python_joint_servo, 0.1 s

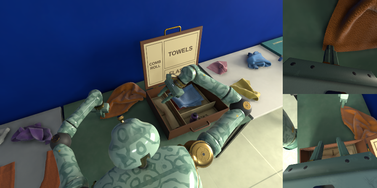R joints 136 76 -94 113 -74 90 -79, 473 -249 221, 11 67 -74, 99 0 14, 40. L joints 103 18 -81 72 118 -113 66, 643 95 20, 6 -1 -100, -42 -91 -2, 0. Torso joints 156. Base. Camera -30 48 924, 62 -22 -75, -38 -92 -5
right.servo_j([2.372, 1.331, -1.641, 1.980, -1.285, 1.570, -1.380])
right.gripper.move(0.040)
left.servo_j([1.793, 0.311, -1.421, 1.258, 2.056, -1.980, 1.152])
left.gripper.move(0.000)
torso.move(0.156)
base.move(0.000, 0.000, 0.000)

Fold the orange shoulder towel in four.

left.servo_j([1.809, 0.307, -1.417, 1.252, 2.083, -2.003, 1.137])
left.gripper.move(0.015)
